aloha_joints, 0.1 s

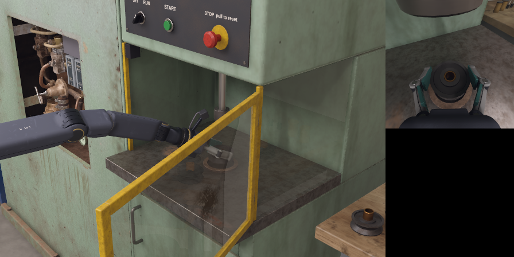R joints -32 83 25 34 -109 22 -88, 769 459 50, 83 35 -42, 39 -92 0, 76. Camera 770 -983 757, -6 91 -40, 100 7 0
[-0.557, 1.446, 0.436, 0.601, -1.909, 0.382, -1.531, 0.80]

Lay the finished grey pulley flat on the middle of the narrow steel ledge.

[-0.534, 1.383, 0.444, 0.741, -2.056, 0.427, -1.367, 0.70]
